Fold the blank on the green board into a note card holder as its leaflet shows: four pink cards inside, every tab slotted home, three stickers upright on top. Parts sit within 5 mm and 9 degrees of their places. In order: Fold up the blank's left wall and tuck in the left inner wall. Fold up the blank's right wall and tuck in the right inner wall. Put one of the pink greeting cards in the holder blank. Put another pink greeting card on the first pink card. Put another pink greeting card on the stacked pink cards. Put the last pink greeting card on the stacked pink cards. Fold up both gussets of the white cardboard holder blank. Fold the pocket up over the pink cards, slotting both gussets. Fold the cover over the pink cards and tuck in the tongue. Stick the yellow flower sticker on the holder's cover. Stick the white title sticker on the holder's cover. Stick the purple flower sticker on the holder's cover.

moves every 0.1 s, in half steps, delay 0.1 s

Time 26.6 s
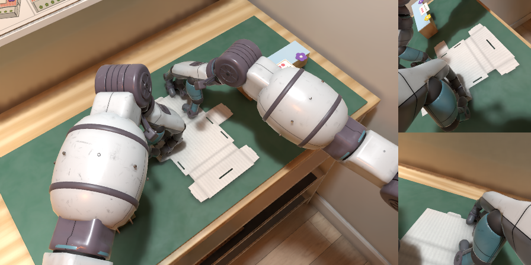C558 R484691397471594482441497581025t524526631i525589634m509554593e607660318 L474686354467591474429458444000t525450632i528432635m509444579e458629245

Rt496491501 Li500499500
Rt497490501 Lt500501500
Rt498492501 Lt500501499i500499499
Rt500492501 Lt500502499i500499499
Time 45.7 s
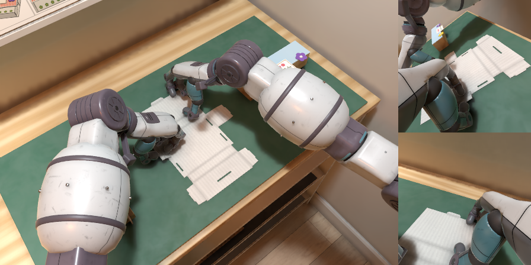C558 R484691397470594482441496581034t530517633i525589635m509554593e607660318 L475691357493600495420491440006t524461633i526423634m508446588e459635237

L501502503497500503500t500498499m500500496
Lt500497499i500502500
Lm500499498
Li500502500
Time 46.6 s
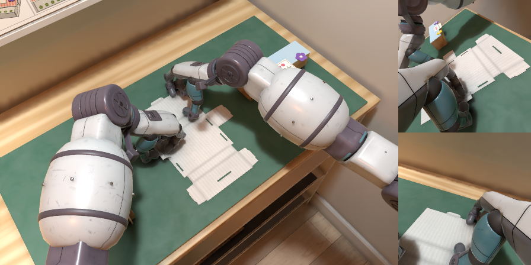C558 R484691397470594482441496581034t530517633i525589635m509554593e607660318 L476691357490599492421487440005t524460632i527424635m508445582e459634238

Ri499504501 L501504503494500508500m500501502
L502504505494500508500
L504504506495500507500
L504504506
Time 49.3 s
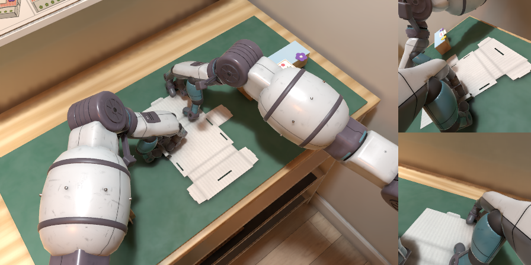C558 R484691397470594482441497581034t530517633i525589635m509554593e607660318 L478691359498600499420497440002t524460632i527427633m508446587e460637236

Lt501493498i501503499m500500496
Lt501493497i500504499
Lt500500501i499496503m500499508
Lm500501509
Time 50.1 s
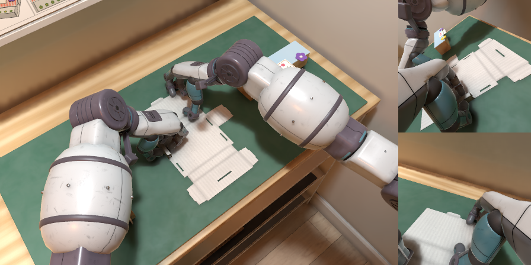C558 R484691397470594482441497581035t530517633i525589635m509554593e607660318 L478691359497600498420497440002t524459634i527425636m509447592e460637237

L496502498502500496500i501506499
Li501505499
L497502501t500496498i500503498m500500499
Lt501489495i501509495m500500497
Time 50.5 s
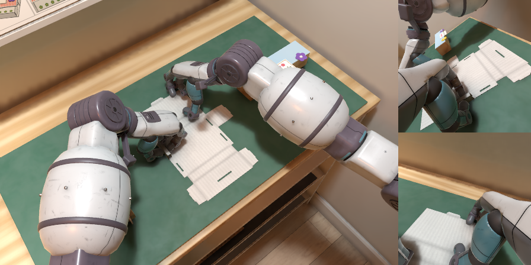C558 R484691397470594482441496581035t530517633i525589635m509554593e607660318 L478691359499600499420499440000t524458634i527430636m509446593e460637236

Ri499502501 Lt502484492i503514491m500501496
Lt502484492i503515491m500500496
Lt502484493i502516491m500500496
Lt501485493m500500496
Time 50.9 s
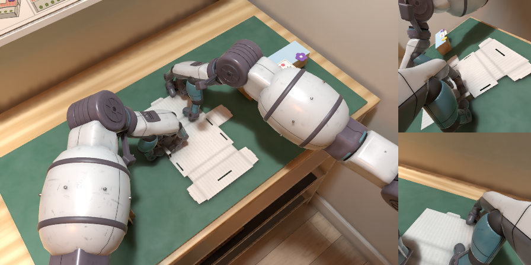C558 R484691397470594482441496581035t530517633i525589635m509554593e607660318 L478691359499600499420499440000t525455632i531431636m509446589e460637236

Lm500500496
Lt502486493m500500497
L498502499500502500500t501493497i499508496m500500499
L497500497501502498500t501500500i500501500m500500502
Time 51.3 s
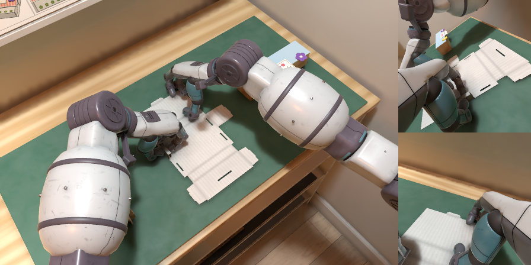C558 R484691397470594482441497581035t530517633i525589635m509554593e607660318 L478691359499600499420499439000t525455633i531431636m509446584e460637236

Ri499503501 L497492497t500501500i501500500
L496482498t500499500i501501500m500500502
L498472499t500499499i500501499
L497468501t500500499i500501499
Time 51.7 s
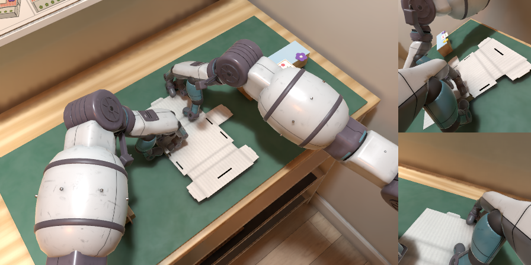C558 R484691397470594482441497581035t530517633i525589635m509554593e607660318 L477689359500600500420500440000t525456634i531429637m509446586e460637235

L497476501t500504499i500497498
L499490502t500508500i499491499m500500503
Lt500511501i498489500m500500504
Lt500507501i497492500m500500505
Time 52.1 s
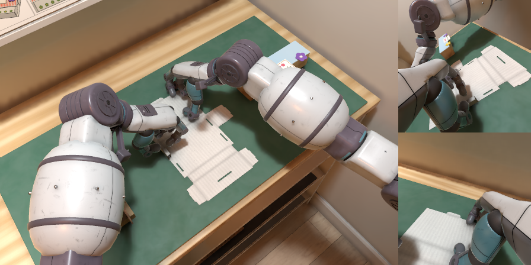C558 R484691397470594482441497581035t530517633i525589635m509554593e607660318 L477683358500600500420500440005t525461633i531424635m509446588e458635235

Lt499503500i497496500
Li497499500m500499502
Li498500500
L500502504
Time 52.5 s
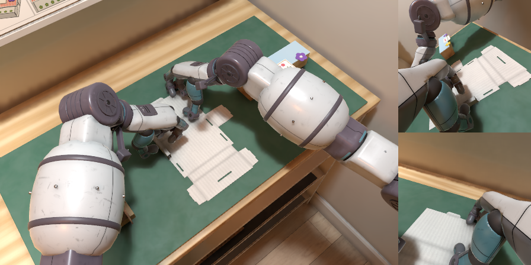C558 R484691397470594482441497581035t530517633i525589635m509554593e607660318 L477683358500600500420500440013t524466633i527418636m509446592e458635235

Lm500500501
hold
hold
L499516502
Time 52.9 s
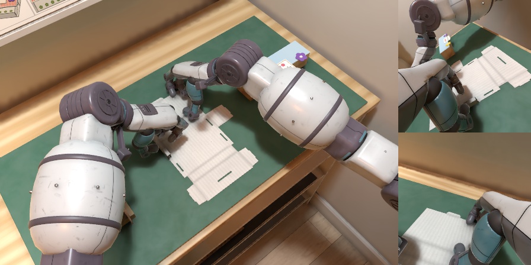C558 R484691397470594482441497581035t530517633i525589635m509554593e607660318 L478683359500600500420500440013t524466633i526418636m509446593e458635236

L502530501
L505534502
L504528506
L505518509
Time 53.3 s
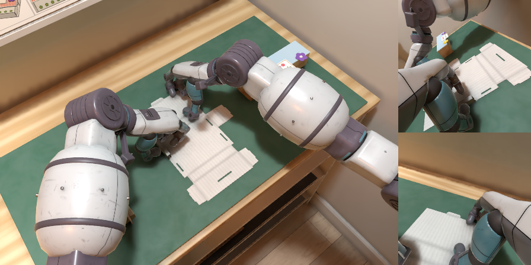C558 R484691397470594482441497581035t530517633i525589635m509554593e607660318 L478688359500600500420500440013t524466633i526418636m509446593e460637236

L509510510
L510504511
L509502510e498498504
L506502507e497498501
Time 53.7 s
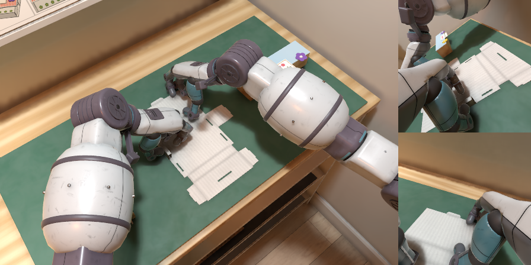C558 R484691397470594482441497581035t530517633i525589635m509554593e607660318 L480690360500600500420500440013t524466633i526418636m509446593e461637237

hold
hold
hold
L494502499
L487498494t501499500
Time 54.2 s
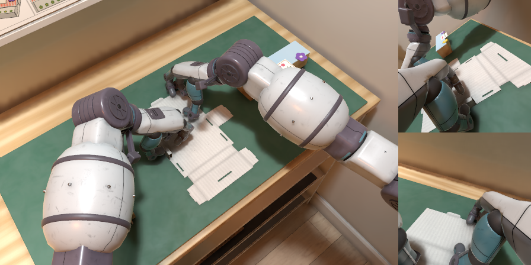C558 R484691397470594482441497581035t530517633i525589635m509554593e607660318 L481690361500600500420500440014t524466633i526418636m509446593e461637237

L486490492
L488480492
L491474496
L494476499t499500500
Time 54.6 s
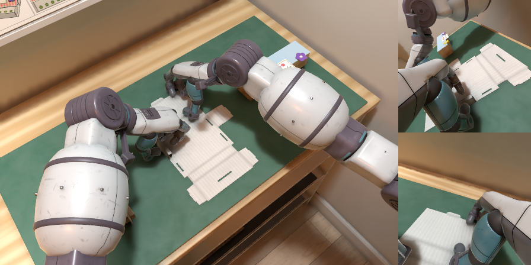C558 R484691397470594482441497581035t530517633i525589635m509554593e607660318 L478686359500600500420500440013t525465633i526418636m509446593e459636235

L497486501
hold
hold
Ri499502502
R501520498 L498502505501494498500t500501500i499499500
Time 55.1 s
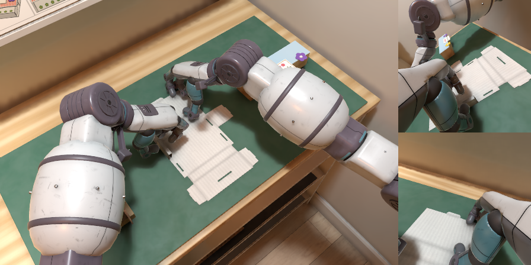C558 R484691397470594482441497581035t530517633i525589635m509554593e607660318 L478683358500600500420500440013t524465633i526418636m509446593e458635235

R502498496 L493502516501474494500
R506474496t499495500i499504501 L488504527499454488500t500502500i499498500
R520460494503500499500t498501501 L486502531500442485500
R540460489504500495500t497506501i500503500 L486498531502440486500
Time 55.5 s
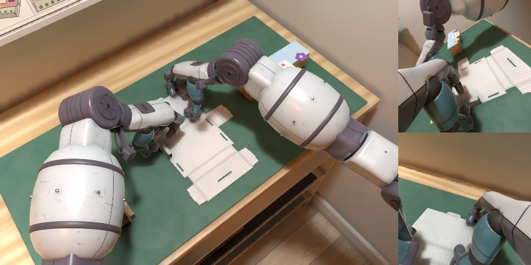C558 R484689396471594482441497581038t529514633i524591637m509554593e608660318 L477684362505600499432503427014t524466633i525417636m509446593e459637234

R561478481505500493500t497509501i500501500 L488502527501440487500t500502500i500499499
R573488478505500493500t496506502i499502502 L489502530501440487500
R578494478504498491500t497502504i499502504 L489506530502440486500i500498500
R578494478504498491500t498500503i500501503 L489506530502440486500t501502500
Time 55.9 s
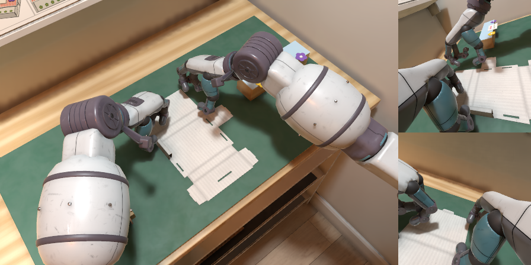C558 R494682394473595486441495581033t526521635i524593637m509554593e618662317 L474683368514599503466507406017t524468633i525416635m509446593e463642231

R578494478504500491500t498497506i499503506 L487506529499440487500i500498500
R573494478504500491500t497498505 L490504528499440487500t500502500
R546498485t498498503 L490502528501438487500t500502500i500498500
L490504528501438487500
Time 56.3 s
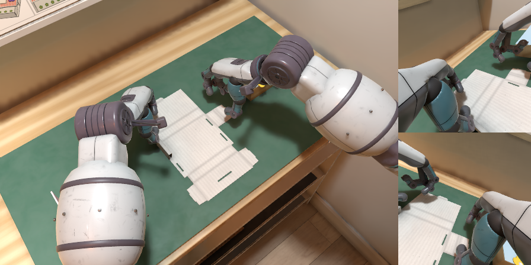C558 R513680389480597491441495580037t522519641i523598644m509554593e632663314 L472683375523597511516507402020t524470633i525414635m509446593e470648231

Rt501499501 L489506530500440489500t500502500i500498500
L490508528499444488500e544516524
R500502500 L495504517501464494500e520504515
L498500505500486500500
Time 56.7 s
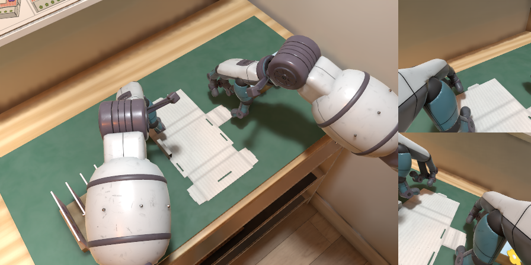C558 R515680388481598490440496580038t522518643i523598644m509554593e634663314 L469683382527594522556503417023t524472633i525412635m509446593e481654235

hold
R501504498
hold
hold
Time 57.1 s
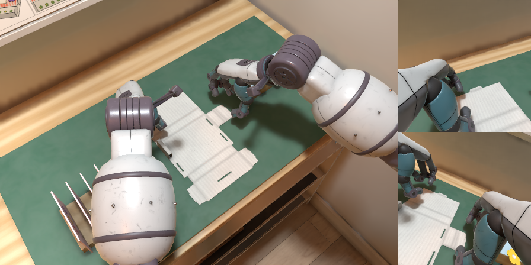C558 R515680388481598490440496580038t522518643i523598644m509554593e634663314 L469683383525594523561503421023t524472633i525411635m509446593e481654236

hold
R502504501 L501502498
hold
L501502498
hold
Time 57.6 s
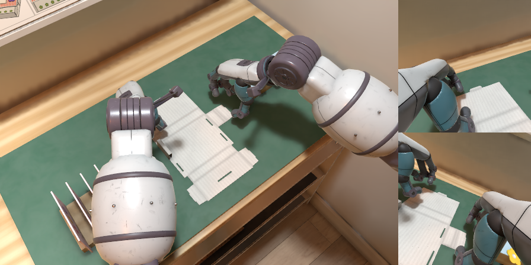C558 R515681388481598490440496580038t522518643i523598644m509554593e634663314 L469683383525594523561503421023t524472633i525411635m509446593e481654236

hold
R500524500 L504528502
R498544499500498500500 L505552502500498500500e498502495
R498548499 L505556502e484496491
R499530502 L499536502e485494494
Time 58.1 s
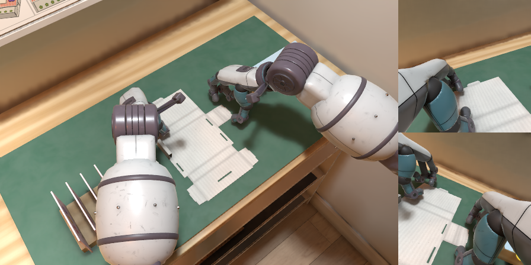C558 R515687388481598490440497580038t522518643i523598644m509554593e635664312 L470690383525594523562503422023t524472633i525411635m509446593e482654235

R500516500 L500520500
hold
hold
Lt499502502
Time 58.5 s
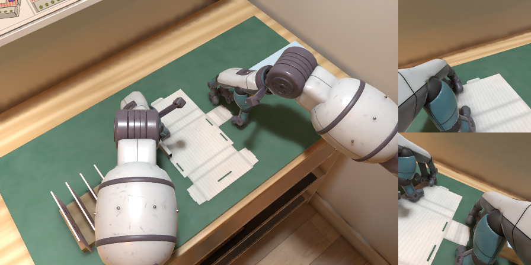C558 R515688388481598490440497580037t523519642i523598644m509554593e635664312 L470692383525594524562503422022t525471632i525411635m509446593e480653234

Rt500500498i500498497 Lt498502502i499500500
R497512501499500497500t500502500i500497500m500500499 L499516502
R497512503497500497500t500505499i500495499m500500496 L499520502t498502503
R497512503t500508499i501492499 L499522502t498503503
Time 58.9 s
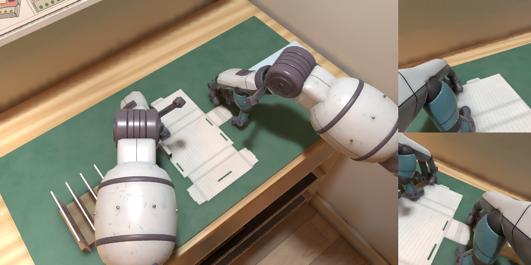C558 R515689388483598489440499580035t523520641i523596643m509554592e634664312 L470693383525594523562503422022t525471632i525411635m509446593e480653235

R497516503t501507499i501494498m500500496
R496518505t501508499i501495498m500500496
R496518505m500500496 Lt497503504
R497518503m500500496 Lt497504504i500500501
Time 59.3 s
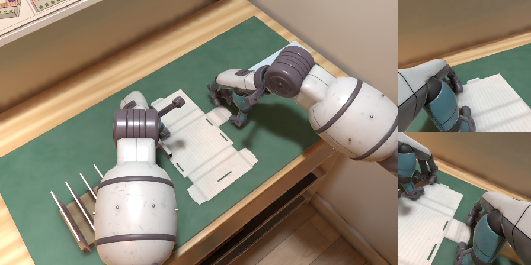C558 R515690388483598488440499580027t524525639i524590642m509554587e634663313 L470693383526594523562502422022t525471632i525411635m509446593e480653235

R499518502t499504499i500497498m500500496
Rm500500496 Lt496504504
Rt499503498m500500496
Ri501496498 Lt496505504
